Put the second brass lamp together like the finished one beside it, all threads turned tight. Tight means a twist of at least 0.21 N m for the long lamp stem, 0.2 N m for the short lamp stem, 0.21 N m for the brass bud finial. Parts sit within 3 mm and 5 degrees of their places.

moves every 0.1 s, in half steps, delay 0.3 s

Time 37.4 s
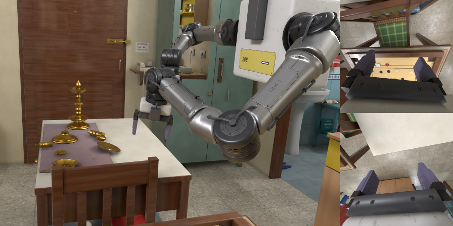C514 R504571602500600500468500595094e530500675 L490581505488599511599512507094e545558438

hold
B500500498
B500498494
B500497487
B500495479
B500493472
B500491466
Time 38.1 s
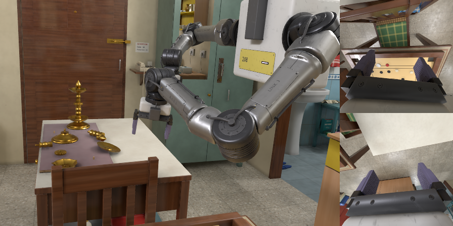C514 R505571604500600500469500595094e531500676 L489581506488599511599512506094e544558439

B501489459
B501488453
B502486447
B503484442
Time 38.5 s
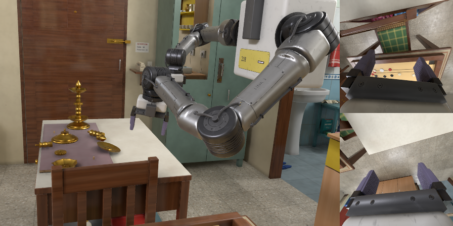C514 R510571614500600500477500597094e541500683 L486581518489599512599512498094e536558445

B503482436
B504480431
B506479427
B508478423
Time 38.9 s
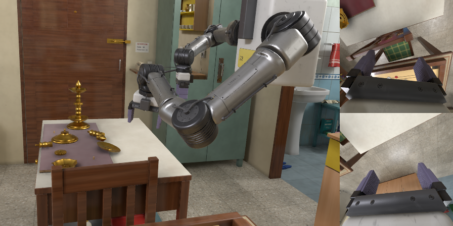C514 R520571631500600500492500600094e560500694 L482581541491599514598512483094e521558460

B510476419
B512475416
B513475414
B515476412
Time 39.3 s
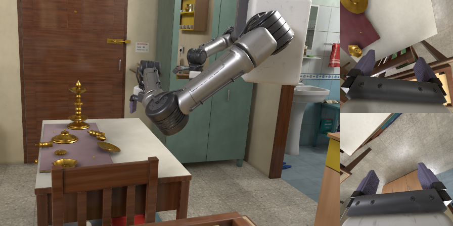C514 R537571653500600500513500599094e589500706 L481581572494599515592512463094e502558485

B517476411
B519477410
B521478410
B522479410
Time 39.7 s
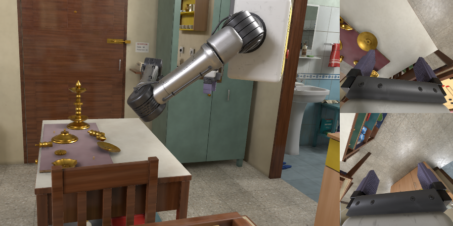C514 R559571674500600500537500593094e622500712 L485581609498599516580512441094e485558518

B522481411
B523483412
B523485414
B523487416
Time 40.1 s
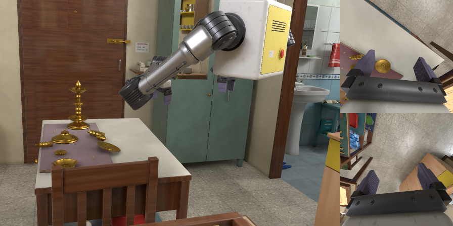C514 R583571689500600500560500580094e655499710 L495581645502599516563512423094e473558557

B522490420
B521492423
B520493427
B519495431
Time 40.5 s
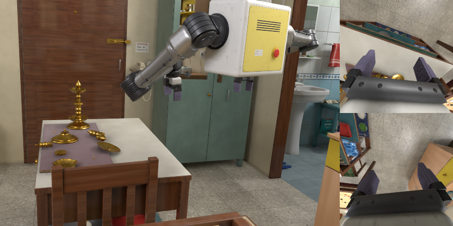C514 R607571696500600500577500563094e682500699 L511581675506599516542512410094e468558595

B517496437
B515497442
B513498447
B511499453
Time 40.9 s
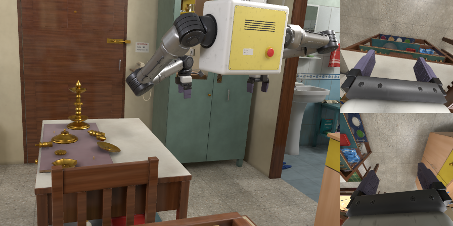C514 R626571695500600500589500546094e700500683 L527581694509599514523512403094e469558626

B510500460
B508500466
B506500473
B505500480
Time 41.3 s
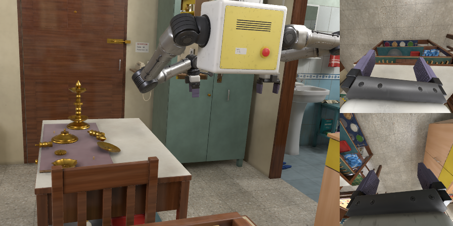C514 R638571692500600500594500533094e710500668 L541581705511599513508512401094e474558648

B503500487
B502500493
hold
hold
